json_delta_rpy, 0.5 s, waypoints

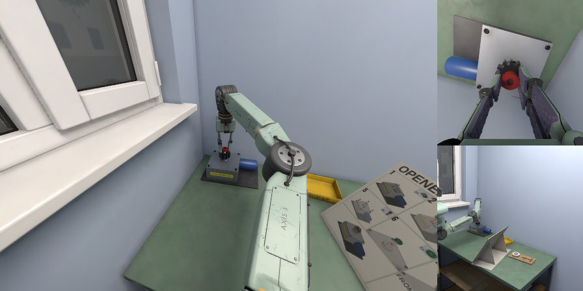R 836 182 158, 0 0 -100, -32 95 0, 28. Base. Camera 242 27 535, 82 26 -51, 30 -95 0

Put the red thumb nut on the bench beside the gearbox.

{"arm": {"position": {"x": -4.2, "y": -19.8, "z": 22.5}, "rotation": {"roll": 0.1, "pitch": 0.1, "yaw": -11.0}, "grip": 0.00}}
